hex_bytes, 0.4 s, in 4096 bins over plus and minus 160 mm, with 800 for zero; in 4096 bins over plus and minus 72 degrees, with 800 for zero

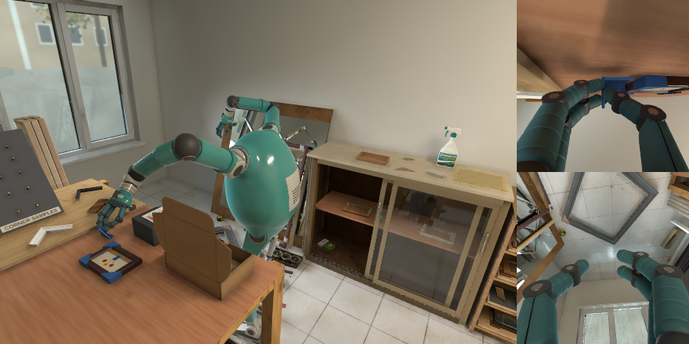R -220 510 1886, -29 93 21, -63 -2 -78, 35, tips 0 -27 146, 12 26 147, -12 26 147. L -537 599 916, -28 59 -76, 92 -6 -39, 0, tips 0 8 144, 12 -7 146, -12 -7 146. Base. Camera 637, 1 38 93, 100 -2 0

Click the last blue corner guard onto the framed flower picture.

800800800800800800B8380080080080080080080080080081E803818800800800FFF8008348218007D58128007DE819800800800
